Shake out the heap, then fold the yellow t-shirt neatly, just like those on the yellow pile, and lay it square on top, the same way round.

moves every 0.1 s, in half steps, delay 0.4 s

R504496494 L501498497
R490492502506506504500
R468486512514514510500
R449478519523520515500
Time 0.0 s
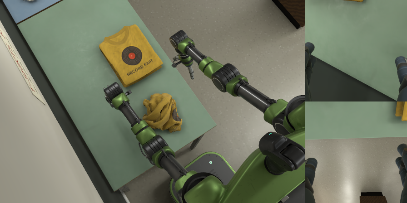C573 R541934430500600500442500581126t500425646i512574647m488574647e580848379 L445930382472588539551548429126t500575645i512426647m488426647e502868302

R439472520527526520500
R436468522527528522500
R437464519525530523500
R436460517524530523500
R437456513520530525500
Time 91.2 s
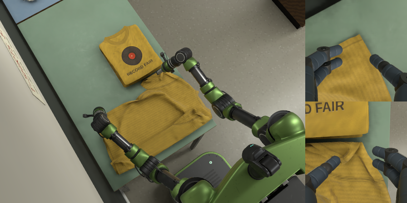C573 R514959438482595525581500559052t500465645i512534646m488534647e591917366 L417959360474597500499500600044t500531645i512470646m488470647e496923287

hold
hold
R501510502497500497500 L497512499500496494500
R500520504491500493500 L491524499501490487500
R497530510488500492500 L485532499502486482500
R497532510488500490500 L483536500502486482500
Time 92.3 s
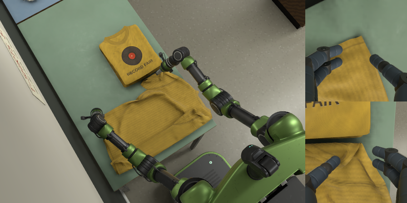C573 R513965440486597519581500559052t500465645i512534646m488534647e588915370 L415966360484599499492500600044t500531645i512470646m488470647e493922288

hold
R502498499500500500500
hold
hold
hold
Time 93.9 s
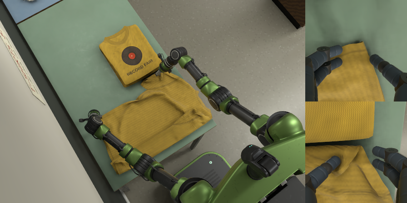C573 R513974441490599514581500558052t500465645i512534646m488534647e585909374 L413974360491600499487500599044t500531645i512470646m488470647e489919290

hold
hold
Rt500503500i500497500m500497500 Lt500497500i500503500m500503500
Rt500505500i500495500m500495500 Lt500496500i500504500m500504500
Lt500496500i500504500
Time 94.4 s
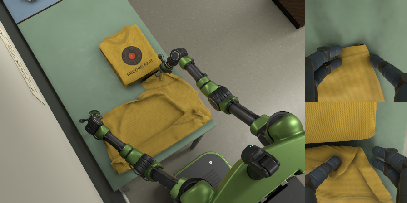C573 R513976441490598514581500558052t500465645i512534646m488534647e585908374 L413977360491600499487500599044t500531645i512470646m488470646e489919290

Rt500505500i500495500m500495500 Lt500496500i500504500m500504500
Rt500505500i500495500m500495500 Lt500496500i500504500m500504500
Rt500505500i500495500m500495500 Lt500496500i500504500
Rt500505500i500495500m500495500 Lt500496500i500504500m500504500
Rt500505500i500495500m500495500 Lt500496500i500504500
Rt500505500i500495500m500495500 Lt500496500i500504500m500504500
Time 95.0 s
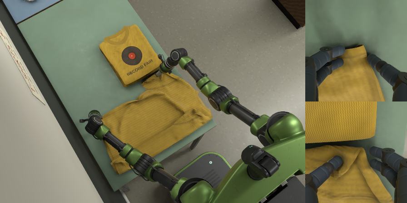C573 R513976441490598514581500558043t500469645i512529646m488529647e585908374 L413977360491600499487500599036t500526645i512475646m488473646e489919290

Rt500505500i500495500m500495500 Lt500496501i500504501m500504501
Rt500505500i500495500m500495500 Lt500496501i500504501
Rt500505500i500495500m500495500 Lt500495500i500505500m500504501
Rt500505500i500495500m500495500 Lt500494500i500506500m500504501
Rt500505500i500495500m500495500 Lt500494499i500506499m500505500
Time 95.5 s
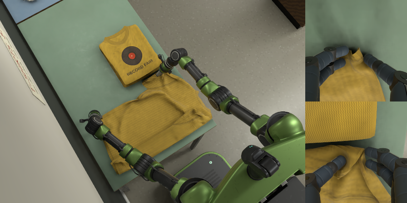C573 R513976441490598514581500558030t500475645i512522646m488522647e585908374 L413977360491600499487500599025t500520645i512480646m488476646e489919290

Rt500505500i500495500m500495500 Lt500494500i500506500m500505500
Rt500505500i500495500m500495500 Lt500495500i500505500m500505500
Rt500505500i500495500m500495500 Lt500495500i500505500m500505500
Rt500505500i500495500m500494500 Lt500495500i500506500m500505500
Rt500505500i500495500m500494500 Lt500494500i500506500
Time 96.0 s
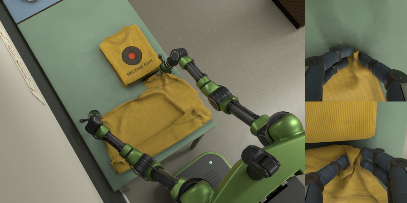C573 R513976441490598514581500558017t500481645i512515647m488515647e585908374 L413977360491600499487500599012t500513645i512487647m488481647e489919290

Rt500506500i500495500m500494500 Lt500494499i500506499m500504500
Rt500501500i500494500m500494500 Lt500493499i500508499m500504500
Ri500494499m500493499 Lt500498499i500504498m500505500
R504504499i500493499m500493499 Li500504498
Rt500507498i500495498m500494498 Lm500505500
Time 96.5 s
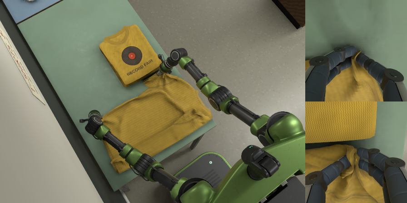C573 R513976441490598514581500558006t500486646i512509647m488509647e585908374 L413977360491600499487500599002t500508647i512492648m488486646e489919290

Rt500516493i500489494m500489494 Lm500506500
Rt500524488i500483491m500483490 Lt500494498i500506498m500503499
Rt500527486i500481490m500481489 Lt500485493i500512495m500509496
Lt500477488i500519491m500515493
Lt500475485i500522489m500518492
Lm500517492
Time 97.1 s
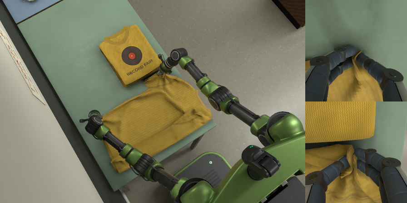C573 R514976441490598514581500558002t500485646i512505647m488504647e585908374 L413976360491600499487500599000t500508647i512492648m488490647e489919290

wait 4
R506488493 L505494496499500503500
R510474488503500501500 L507486491498502507500
R513462482 L508478488499504509500
R514454480503500503500 L510472486500504511500
R514452480503500503500 L510468486500504511500
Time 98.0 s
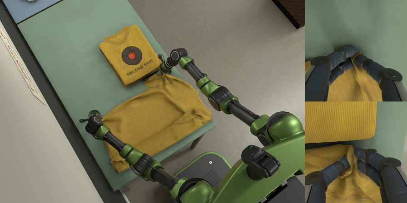C573 R513976441490598514581500558002t500486646i512505647m488504647e585908374 L413977360491600499487500599000t500505646i512493648m488492646e489919290

R515452477503500503500 L509472484500504511500
R517458472503500503500 L510474481499504509500
R523464464505500502500 L513480478499502509500
R528466460505500502500 L514482475499502509500
R529466457505500502500 L516482473499502509500
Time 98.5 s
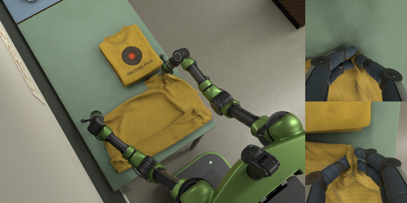C573 R516969438488598516581500558002t500486646i512505647m488504647e588915370 L415972358485599499489500599000t500505646i512493648m488492646e492922288

R528466455503500503500 L516482473497504510500
R528468455503500503500 L516484473497504510500
R528470455506500504500 L516484473499504509500
R528472455 L516484473499502509500
R529480453503500503500 L516488473499502509500
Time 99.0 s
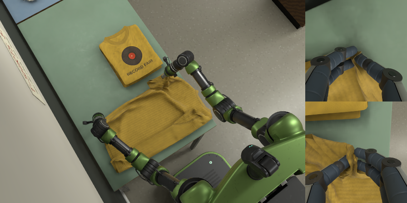C573 R520961431487597520581500558002t500486646i512505647m488504647e593922363 L416968354478598499491500600000t500505646i512493648m488492646e497927284

R532488450503500503500 L516494473499502509500
R534498447 L516498473498504507500
R535502446 L517500472500504506500
R535502446503500501500 L517500472500504506500
R535502446 L517500470500502506500
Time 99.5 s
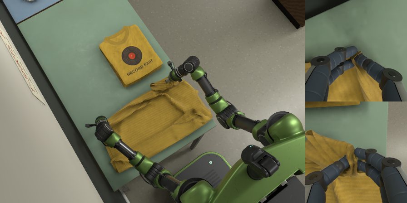C573 R525956422484596522581500558002t500486646i512505647m488504647e598929355 L419966348472596498493500600000t500505646i512493648m488492646e502931280

R534502447503500501500 L517500470500502506500
R534504447 L517500472500502504500
R532510450 L516504475500502504500
R531518452 L514510475
R529522453 L513512478
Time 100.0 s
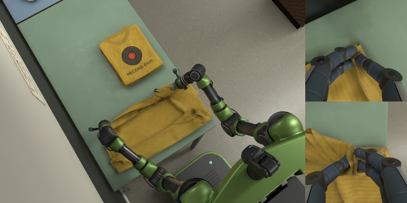C573 R532956411483595524581500558002t500486646i512505647m488504647e605935346 L422966343468595499496500600000t500505646i512493648m488492646e507934275

R528524455497500499500 L513514478
R528524455 L513514478
R528524455497500497500 L513514478
R529524453 L515514477
R528524455497500497500 L514512480
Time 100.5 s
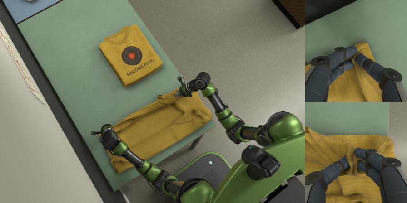C573 R538959401483595525581500558002t500486646i512505647m488504647e611939337 L425968338466594499497500600000t500505646i512493648m488492646e511937271

R526524460 L513512482
R523526466495500498500 L510512486
R521526471 L508510488
R517526472495500498500 L507508491
R518526474 L507508491
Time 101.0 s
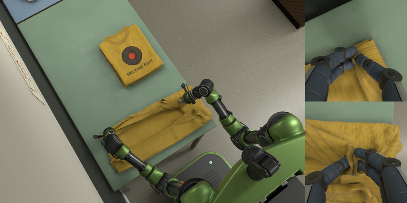C573 R543964392484596523581499558002t500486646i512505647m488504647e618942329 L427971334466594499496500600000t500505646i512493648m488492646e515939268

R516524475 L507508491
R513516482497500499500 L505506492
R508508488
L501500497
hold
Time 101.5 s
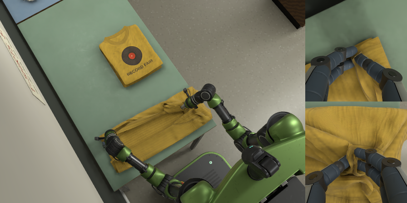C573 R547970387486597520581500558002t500486646i512505647m488504647e622943323 L429973332466594499497500600000t500505646i512493648m488492646e517940266

R502500499
hold
hold
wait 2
R493482511503500501500 L499490503
R484464525505500502500 L498482505
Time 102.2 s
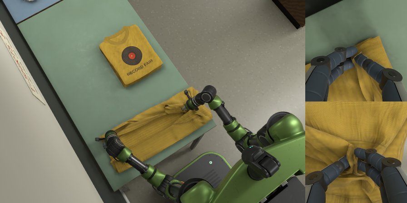C573 R548971385486597519581500558002t500486646i512505647m488504647e624943321 L429974331466594499497500600000t500505646i512493648m488492646e518940266

R477450536 L496476508
R475448541505500502500 L495474510
R471456549503500503500 L493478511
R469466554 L494482513
R464474558 L492484514
R462478559 L492486514
R462480559 L492488514
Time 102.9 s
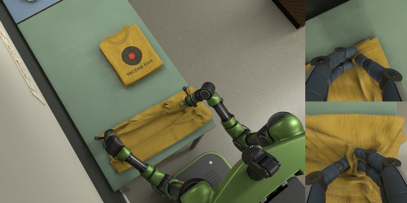C573 R545965390485597522581500558002t500486646i512505647m488504647e620942326 L428971332466594499497500600000t500505646i512493648m488492646e516939267

R463480561 L492488514
R463480561 L492488514
R463482561 L492488514
R464494558 L494492513
R466508558500500500500 L495494510
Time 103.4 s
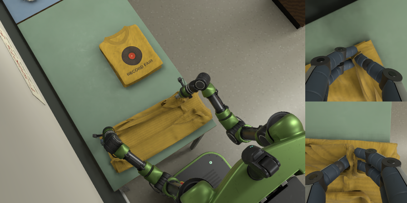C573 R538960401484596522581500558002t500486646i512505647m488504647e611939337 L426968335466594499496500600000t500505646i512493648m488492646e514938269

R467518555499500498500 L495496510
R467520555497500499500 L495498508
R467522555 L495498508
R467522555497500499500 L496498508
R468524552 L496498508
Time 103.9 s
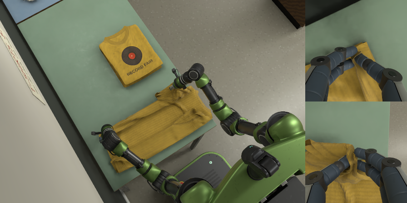C573 R530958414485596522581500558002t500486646i512505647m488504647e603934348 L425966338466594499497500600000t500505646i512493648m488492646e511937271

R471520547 L496498508
R490506514 L502498499
R513488478503500503500 L507498489
R532476450506500504500 L512496481
R540468436508500505500 L515496477
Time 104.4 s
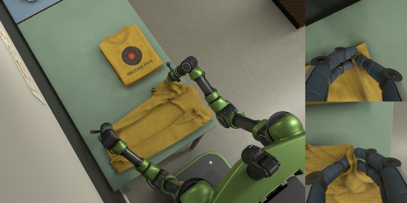C573 R523963425486597520581500558002t500486646i512505647m488504647e597927357 L423966340466594499496500600000t500505646i512493648m488492646e510936273

R543468433508500505500 L517498477
R541472433506500504500 L517500477
R539488439 L516504475
R536504442 L517506472499500503500
R535518446 L520510469500500504500
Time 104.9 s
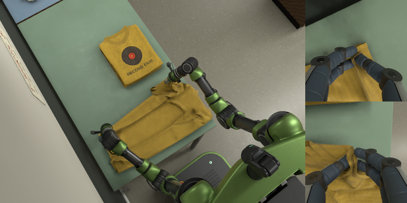C573 R524961422484596522581500558002t500486646i512505647m488504647e599930354 L424966338466594499497500600000t500505646i512493648m488492646e511937272

R534522447 L520510469
R534524447 L522512466500500504500
R532526450 L520512469
R527526458 L517514472
R520528467 L513514478501500502500
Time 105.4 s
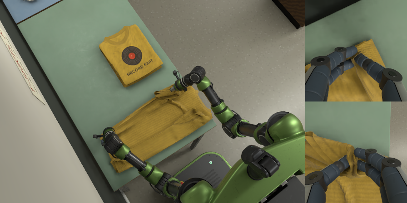C573 R532960410482595525581500558002t500486646i512505647m488504647e607937343 L427967333465594499497500600000t500505646i512493648m488492646e515939268

R516528473 L512514481
R514528475 L511514483
R515528477 L511514483
R513526478 L511512485
R511518485 L508508488
